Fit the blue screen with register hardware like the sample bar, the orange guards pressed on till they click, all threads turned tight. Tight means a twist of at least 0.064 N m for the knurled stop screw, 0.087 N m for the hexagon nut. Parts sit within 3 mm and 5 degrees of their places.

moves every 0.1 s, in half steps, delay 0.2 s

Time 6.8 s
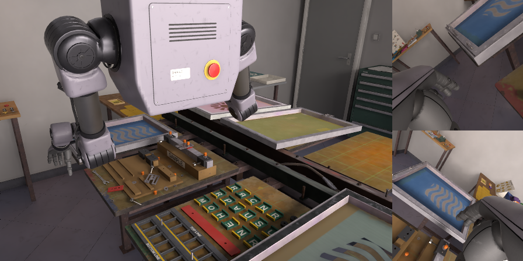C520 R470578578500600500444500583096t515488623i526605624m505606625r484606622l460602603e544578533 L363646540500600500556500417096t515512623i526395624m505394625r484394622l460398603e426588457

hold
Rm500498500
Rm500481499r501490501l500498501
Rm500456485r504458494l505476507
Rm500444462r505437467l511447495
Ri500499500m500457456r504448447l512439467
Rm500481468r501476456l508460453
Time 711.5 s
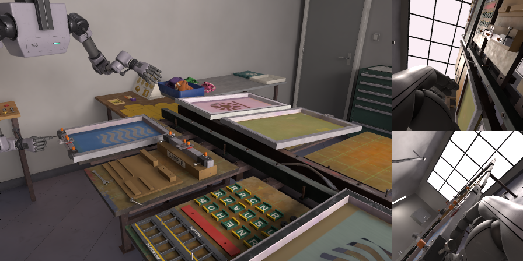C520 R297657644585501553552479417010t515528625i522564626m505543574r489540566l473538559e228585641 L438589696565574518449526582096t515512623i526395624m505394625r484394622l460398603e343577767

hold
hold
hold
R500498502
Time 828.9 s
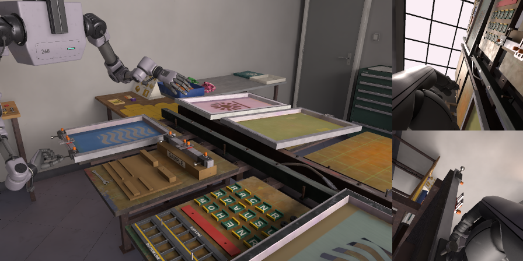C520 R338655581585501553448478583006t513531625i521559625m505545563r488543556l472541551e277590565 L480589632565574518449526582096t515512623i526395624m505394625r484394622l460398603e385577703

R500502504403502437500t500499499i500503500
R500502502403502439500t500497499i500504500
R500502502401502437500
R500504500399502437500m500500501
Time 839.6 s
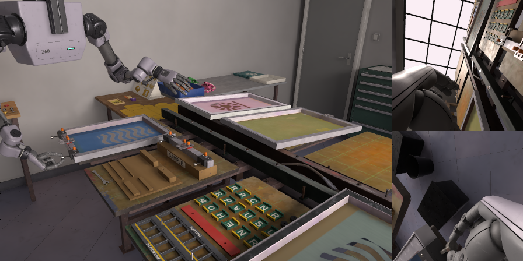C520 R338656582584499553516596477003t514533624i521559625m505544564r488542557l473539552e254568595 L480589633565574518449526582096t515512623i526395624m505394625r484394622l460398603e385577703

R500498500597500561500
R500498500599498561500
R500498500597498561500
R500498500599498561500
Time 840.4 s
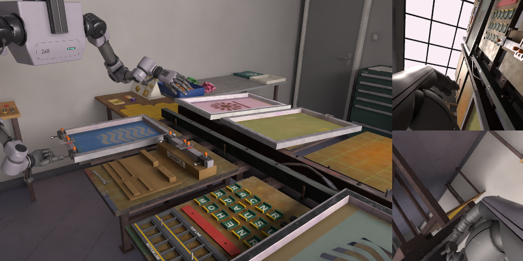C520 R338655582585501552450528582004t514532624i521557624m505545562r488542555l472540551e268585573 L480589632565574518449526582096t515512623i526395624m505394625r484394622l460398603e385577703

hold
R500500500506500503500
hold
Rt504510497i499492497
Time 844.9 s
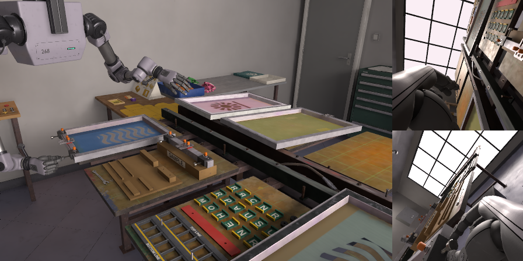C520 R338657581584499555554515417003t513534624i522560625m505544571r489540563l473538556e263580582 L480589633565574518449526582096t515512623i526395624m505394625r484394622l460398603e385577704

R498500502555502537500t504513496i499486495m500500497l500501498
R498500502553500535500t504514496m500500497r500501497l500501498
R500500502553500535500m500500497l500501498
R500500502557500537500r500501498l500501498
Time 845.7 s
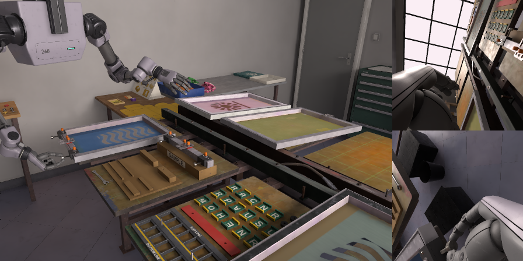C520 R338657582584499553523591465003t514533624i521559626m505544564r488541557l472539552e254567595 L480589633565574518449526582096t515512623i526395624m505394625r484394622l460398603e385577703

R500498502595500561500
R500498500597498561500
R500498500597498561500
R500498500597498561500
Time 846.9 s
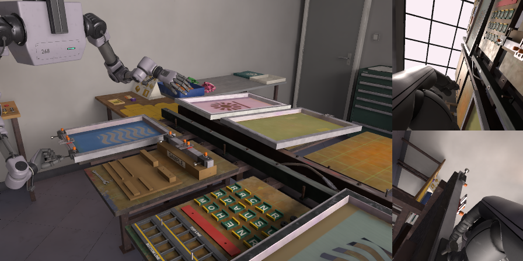C520 R338655582585501553448479583003t512533624i521558625m505545563r488543556l472540551e277590565 L480589632565574518449526582096t515512623i526395624m505394625r484394622l460398603e385577703

Rt504512496i499490496
R498502502498500498500t502505499i500496499
R498502502490500495500t499500500i500501500
R498502504462502476500t500499500
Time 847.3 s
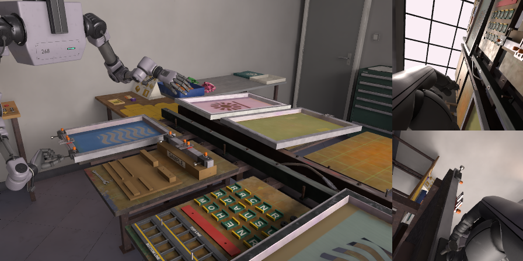C520 R338655582585501553448476582004t514533624i521558625m505545563r488543556l472540551e278591564 L480589632565574518449526582096t515512623i526395624m505394625r484394622l460398603e385577703

R498504504428502453500i500501500
R498502504407500441500t501499500i500501500
R500502502401500439500t500499500i500503500
R500502502403500439500t500497500i500504500
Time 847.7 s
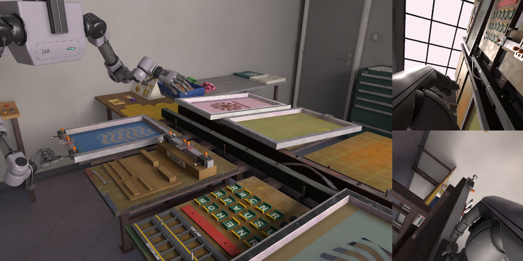C520 R338656582585500553447506585007t513530625i522559626m505545563r488543556l472540551e272588569 L480589632565574518449526582096t515512623i526395624m505394625r484394622l460398603e385577704

R500502502403502437500
R500502502401502437500
R500504500401502437500t501501500i500501500m500499505r500498504l500498504
R502504500403502439500i500501500m500498507r500497506l501497505
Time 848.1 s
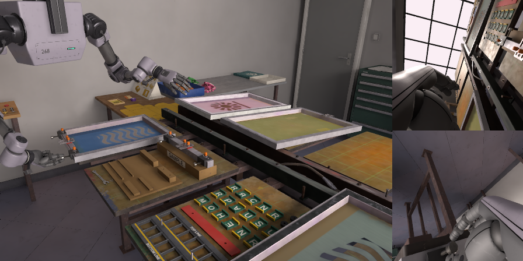C520 R338656582585499553466577554012t513527625i522563626m505545563r488543556l472540551e260578583 L480589633565574518449526582096t515512623i526395624m505394625r484394622l460398603e386577704

R500504498407502441500m500499509r500497507l501498506
R500504500418504450500t501501500m500500506r500499506l500499505
R500502498430504457500m500501504l500500504
R500502500439502462500r500501503
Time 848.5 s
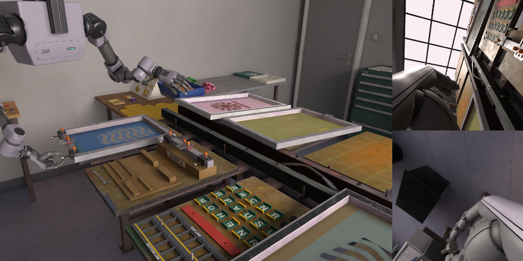C520 R338656582584498554508599491011t514528625i522564626m505543570r489540561l473538555e255569595 L480589633565574518449526582096t515512623i526395624m505394625r484394622l460398603e385577704

R500502498441500463500
R500502498441500463500m500500501
R500502496439500462500
R500500496437500460500
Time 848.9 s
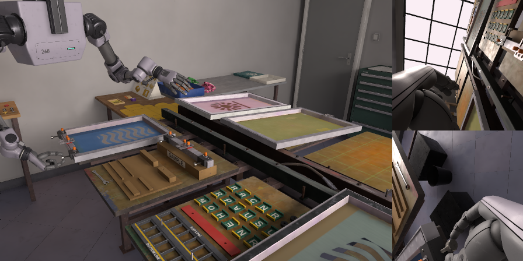C520 R338657582584499554534579448011t515528625i522564626m505544574r489540566l473538559e253568592 L480589633565574518449526582096t515512623i526395624m505394625r484394622l460398603e385577703

R503500494428500453500
R503500494417502446500
R503498494415502444500
R502498496417500446500
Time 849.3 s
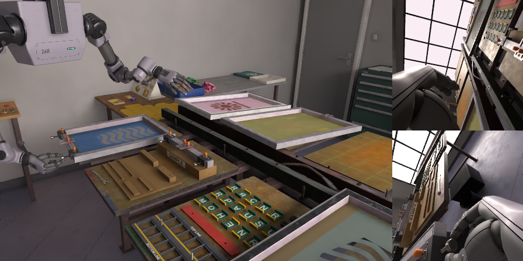C520 R338657582584500554551536422011t515528625i522564626m505544574r489540566l473538559e258576585 L480589633565574518449526582096t515512623i526395624m505394625r484394622l460398603e385577703

R504498498434500458500
R504496500466498477500
hold
hold
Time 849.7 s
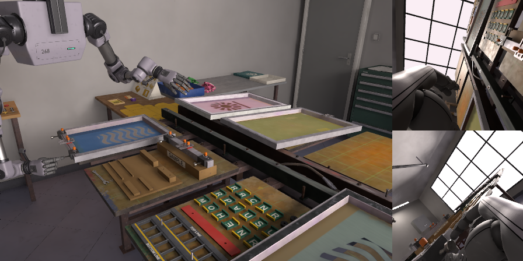C520 R339657580585500553551471419011t515528625i522564626m505544574r489540566l473538559e275589573 L480589632565574518449526582096t515512623i526395624m505394625r484394622l460398603e385577703

hold
Rt500504500i499496500
R500500502t500506500i499495500
R498500502502500502500i499495500
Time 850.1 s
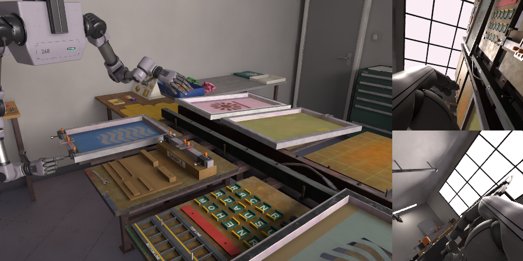C520 R339657581584500554551466421011t515528625i522564626m505544574r489540566l473538559e278590572 L480589633565574518449526582096t515512623i526395624m505394625r484394622l460398603e385577703

R500500502504502502500i499494500
R500500500508502505500t501504499i500495499
R500502500515500509500t501511497i499489496m500500498r500500498l500500498
R500502502542498528500t502517494i499484493m500500497r500500497
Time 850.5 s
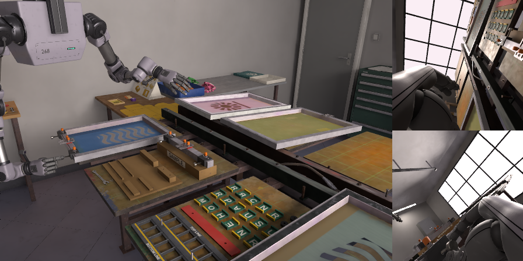C520 R338657581584500554551467420005t514532625i522561626m505544574r489540566l473538559e277589572 L480589633565574518449526582096t515512623i526395624m505394625r484394622l460398603e385577703

R498502504570498545500t503518494i499484493m500500497l500500497
R498502504578502549500t503519493i499483493m500500497r500500497
R498502504574502549500t504518494m500500497r500500497l500500498
R498502504566500544500m500500497l500500498
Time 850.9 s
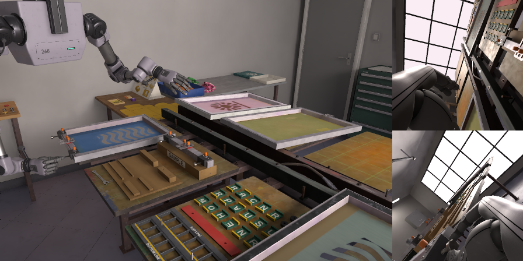C520 R338657581584499555555499416002t514534624i522559626m505544572r489540563l473538557e267583579 L480589633565574518449526582096t515512623i526395624m505394625r484394622l460398603e385577704

R498500504561500540500m500500497r500500497l500500498
R498500504555500537500
R500502504553500535500t504517494m500500497r500501497l500501498
R500502502555500535500
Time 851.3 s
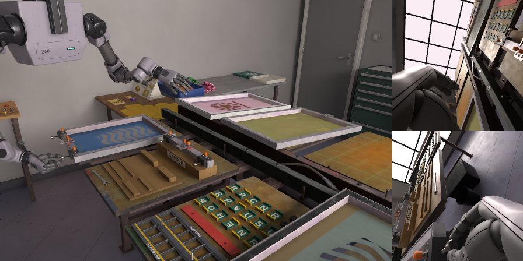C520 R338657582584499554546555430002t513534624i522559626m505544568r489540560l473538555e255572587 L480589632565574518449526582096t515512623i526395624m505394625r484394622l460398603e385577704

R500500502557500537500i498482493m500500497r500501498l500501498
R498500502563500540500
R498500504568500544500
R500500504580500551500t505518494m500501498r500501499l500501499
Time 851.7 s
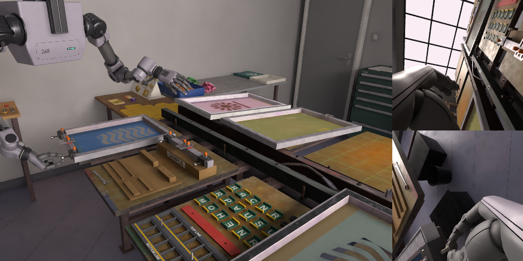C520 R338657582584499554528586457002t513534624i521559626m505544565r488541557l473539553e254568594 L480589633565574518449526582096t515512623i526395624m505394625r484394622l460398603e385577703

R500500504589500558500
R500498502595500561500
R500498502599498563500
R500498502603498564500
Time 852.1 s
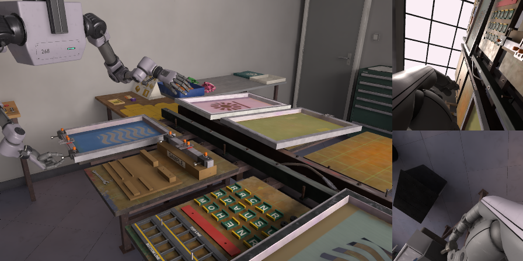C520 R338656582585499553495599510003t513534624i521558626m505545563r488542556l472540551e256570594 L480589632565574518449526582096t515512623i526395624m505394625r484394622l460398603e385577703

R500498500603498564500
R500498500603498564500
R502498500599498561500
R502498498570498543500t508520494r500501500
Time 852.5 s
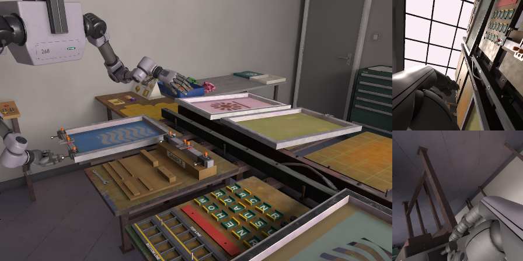C520 R338656582585500552457558569003t512533624i521557625m505545562r488542556l472540551e263581579 L480589632565574518449526582096t515512623i526395624m505394625r484394622l460398603e385577703

hold
R500500500508500503500
R500500502502500500500
hold
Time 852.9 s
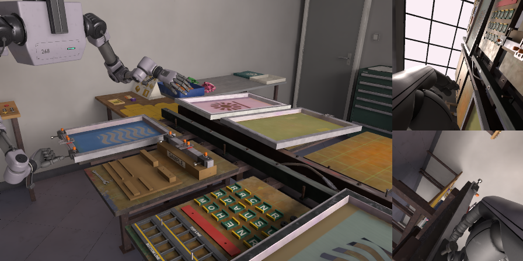C520 R338655582585501553447505585003t512533624i521557625m505545562r488543556l472540551e272588569 L480589632565574518449526582096t515512623i526395624m505394625r484394622l460398603e385577703

Rt508522492i499483492
R500502502511500507500t508530487i498475487m500500501
R500500500525500514500i498474487
R500500500532500521500t509531487
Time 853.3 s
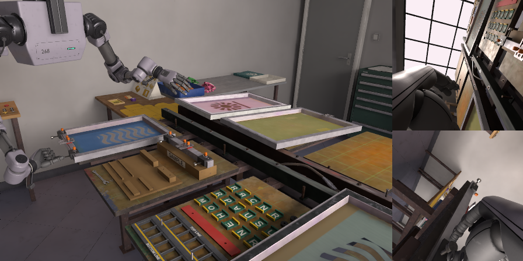C520 R338655582585501553447504585003t513533625i521557625m505545562r488543556l472540551e273588569 L480589632565574518449526582096t515512623i526395624m505394625r484394622l460398603e385577703

R500500500532500521500t510529487i498474486
R500500500523500514500t510527489i498477488m500500499
Rt510529487i498474486
Rt510528488i498475487
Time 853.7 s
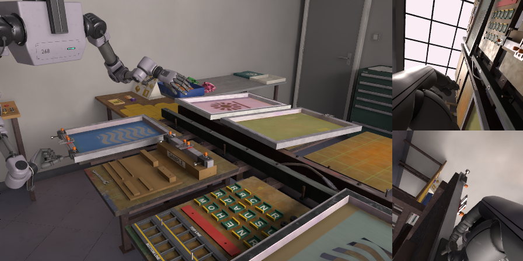C520 R338655582585501553448481583002t512534624i521557625m505545563r488543556l472540551e277590565 L480589632565574518449526582096t515512623i526395624m505394625r484394622l460398603e385577703

hold
Rt509525490i498477489
Rt504511497i499490496
R498502502494500497500t500499500i500501500
R498502502468500479500
R498502504434500458500i500501500
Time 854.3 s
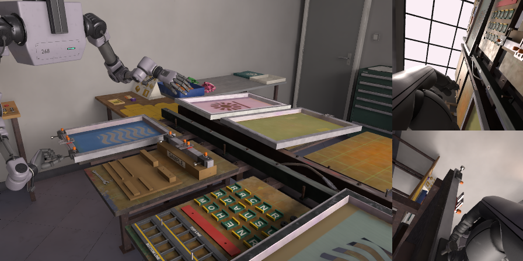C520 R338655582585501553448477582003t512533624i521558625m505545562r488543556l472540551e278591565 L480589632565574518449526582096t515512623i526395624m505394625r484394622l460398603e385577703

R498502504413500446500t501500500
R498502504407502441500t500499500i500502500
R500502504407502441500t501496499i500505500m500499502r500499502l500499502
R500502504407500441500t502497499m500499507r500498506l500499504
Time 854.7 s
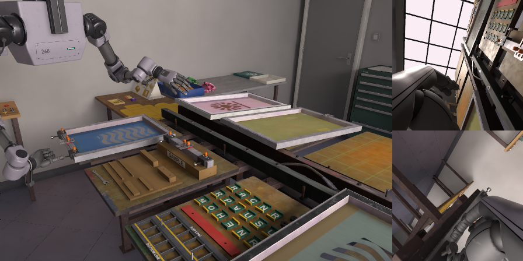C520 R338656582585501553449531580007t512530625i522559625m505545562r488543556l472540551e269586571 L480589632565574518449526582096t515512623i526395624m505394625r484394622l460398603e385577704

R502504502407500441500t503498499m500498507r500497507l500499504
R502504498409502441500t502500500m500499507r500498507l500499505
R500502498409502441500i500501500m500500506l500499504
R500502500409502441500r500500503l500499504
